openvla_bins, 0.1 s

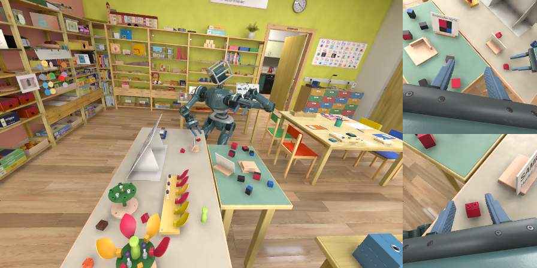R -27 -2 1442, 53 84 -10, -62 30 -73, 56. L 289 -164 1295, -57 79 -21, -71 -35 61, 56. Base. Camera 695, 9 -90 -44

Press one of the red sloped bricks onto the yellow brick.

128 133 131 128 128 128 119 128 128 128 128 128 128 130 128 128 128
